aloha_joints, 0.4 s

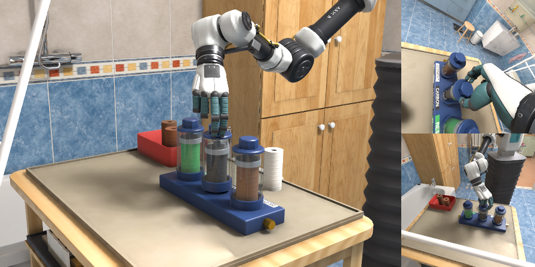R joints 29 33 85 52 -84 -33, 539 -388 992, -1 -1 -100, 84 55 -1, 48, tips 15 15 124, 23 79 125, 6 79 125, -10 40 66, -21 39 60. Torso joints 447. Base. Camera 1429 112 1244, -83 -50 -25, -52 85 0
[0.499, 0.576, 1.480, 0.906, -1.460, -0.578, 0.50, 0.015, 0.015, 0.124, 0.023, 0.079, 0.125, 0.006, 0.079, 0.125, -0.010, 0.040, 0.066, -0.021, 0.039, 0.060, 0.447, 0.000, 0.000, 0.000]

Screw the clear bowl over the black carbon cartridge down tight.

[0.841, 0.510, 0.966, 1.010, -1.807, -1.411, 0.36, 0.015, 0.021, 0.124, 0.023, 0.070, 0.125, 0.006, 0.070, 0.125, -0.010, 0.040, 0.066, -0.021, 0.039, 0.060, 0.447, 0.000, 0.000, 0.000]
